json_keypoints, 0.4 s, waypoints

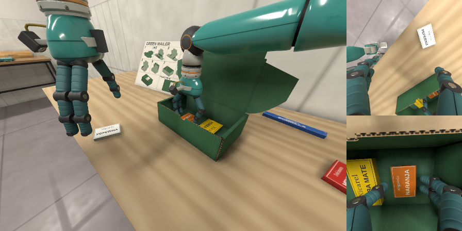R 565 -53 31, 0 1 -100, 73 68 1, 66, tips 0 -42 145, 12 41 146, -12 41 146. L 417 154 152, -1 0 -100, 100 -1 -1, 126, tips 0 75 145, 12 -74 147, -12 -74 147. Base. Head 0 33. Camera 197 0 270, 84 0 -55, 0 -100 0
{"right": {"points": [565.4, -54.3, 151.4, 534.0, -82.5, 31.1, 596.6, -24.1, 31.6], "thumb": [0.0, -41.9, 145.4], "index": [11.5, 40.8, 146.5], "middle": [-11.5, 40.9, 146.4]}, "left": {"points": [419.2, 153.3, 272.0, 490.5, 152.6, 150.9, 344.4, 154.6, 153.1], "thumb": [0.0, 75.2, 145.2], "index": [11.5, -73.6, 147.0], "middle": [-11.5, -73.6, 147.0]}, "base": [0.0, 0.0, 0.000], "head": [0.000, 0.577]}

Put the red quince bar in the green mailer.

{"right": {"points": [565.7, -54.8, 239.6, 534.1, -83.2, 119.4, 597.2, -24.3, 119.8], "thumb": [0.0, -42.1, 145.4], "index": [11.5, 41.4, 146.4], "middle": [-11.5, 41.5, 146.4]}, "left": {"points": [418.8, 153.3, 272.4, 490.1, 152.6, 151.4, 344.2, 154.6, 153.4], "thumb": [0.0, 75.0, 145.2], "index": [11.5, -74.0, 146.9], "middle": [-11.5, -73.9, 146.8]}, "base": [0.0, -0.1, 0.000]}
